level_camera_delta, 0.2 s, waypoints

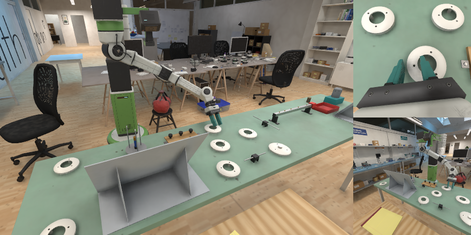R 272 584 1053, 31 76 -57, -79 -12 -60, 42. Base. Camera 616, 0 45 89, 100 0 0

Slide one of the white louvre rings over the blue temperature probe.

R499507500 B500500500
